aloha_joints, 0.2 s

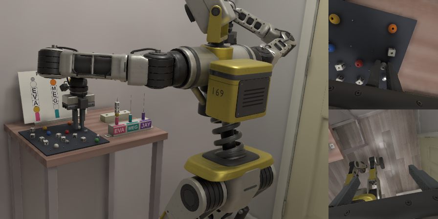R joints 110 72 -71 128 -59 115 -116, 278 -275 271, 0 0 -100, 0 -100 0, 110. L joints 91 52 -105 96 89 -75 46, 463 267 22, 0 0 -100, 4 -100 0, 14. Torso joints 378. Base. Camera -796 860 501, 75 -60 -28, -61 -79 6
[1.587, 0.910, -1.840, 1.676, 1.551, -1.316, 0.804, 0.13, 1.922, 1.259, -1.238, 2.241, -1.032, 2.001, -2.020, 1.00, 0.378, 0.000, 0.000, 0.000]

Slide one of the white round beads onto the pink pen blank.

[1.662, 0.924, -1.821, 1.742, 1.593, -1.388, 0.846, 0.00, 1.925, 1.258, -1.236, 2.237, -1.029, 2.005, -2.020, 1.00, 0.376, 0.000, 0.000, 0.000]
